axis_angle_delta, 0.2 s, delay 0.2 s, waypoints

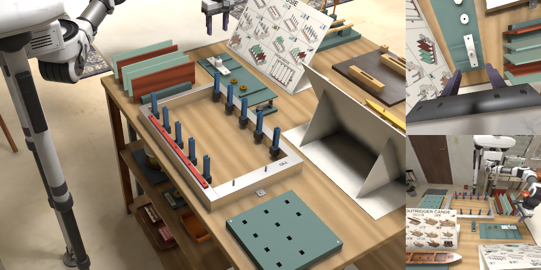R 846 126 177, 0 0 -100, -100 0 0, 57. Base. Camera 12 -1184 992, 38 65 -65, 86 -51 0

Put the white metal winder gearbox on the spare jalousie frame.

position: 0.1 -0.1 -1.4; rotation: 0.11 0.99 -0.06 0.1
base: 0.0 0.1 0.0
